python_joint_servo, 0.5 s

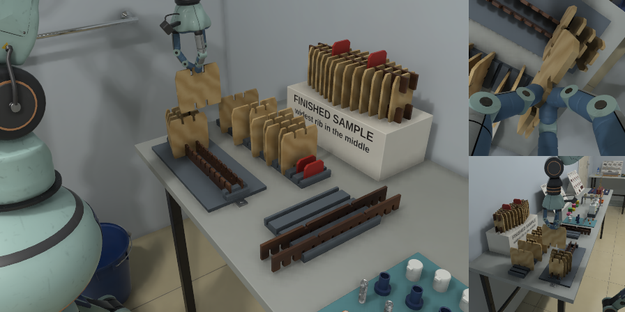R joints -7 12 106 -3 54 -66, 435 48 245, 0 -2 -100, 26 97 -2, 1, tips 0 -12 146, 5 4 144, -5 4 145. Torso joints 267. Base. Camera -194 -730 579, 59 62 -52, 70 -71 -5
arm.servo_j([-0.122, 0.208, 1.853, -0.049, 0.936, -1.159])
arm.gripper.move(0.001)
arm.move_thumb(0.000, -0.012, 0.146)
arm.move_index(0.005, 0.004, 0.144)
arm.move_middle(-0.005, 0.004, 0.145)
torso.move(0.267)
base.move(0.000, 0.000, 0.000)

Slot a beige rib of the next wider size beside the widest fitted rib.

arm.servo_j([-0.103, 0.242, 2.075, -0.064, 0.688, -1.158])
arm.gripper.move(0.016)
arm.move_thumb(0.000, 0.009, 0.133)
arm.move_index(-0.015, -0.009, 0.128)
arm.move_middle(0.018, -0.011, 0.126)
